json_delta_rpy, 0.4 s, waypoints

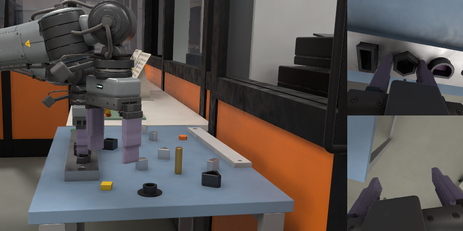R 330 -376 152, 0 0 -100, 51 -86 0, 94. L 275 55 43, 0 1 -100, 0 -100 -1, 46. Base. Camera 290 -1086 333, 20 97 -17, 98 -19 3

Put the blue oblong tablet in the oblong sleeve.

{"right": {"position": {"x": -0.1, "y": 0.1, "z": 0.0}}, "left": {"position": {"x": 42.9, "y": 4.4, "z": 22.5}, "rotation": {"roll": -0.1, "pitch": -0.1, "yaw": 8.3}, "grip": 0.34}}
